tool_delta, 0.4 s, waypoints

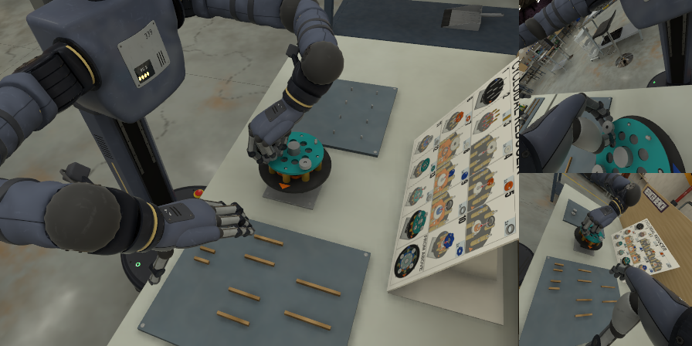R -141 516 330, 0 100 0, 78 0 63, 96, tips 15 -26 115, 21 119 115, 4 121 117, -12 121 113, -28 117 92. L -32 590 602, 0 100 0, 96 0 29, 16, tips 16 -30 124, 25 -62 126, 6 -61 125, -10 -43 56, -22 -41 51. Base. Camera 707, -7 73 68, 100 9 0

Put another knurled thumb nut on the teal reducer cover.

R500500499t500500500m500500500l500500500 L500500500500501507507t500504500i500496500m500496500r500500500l500500500 B500500500
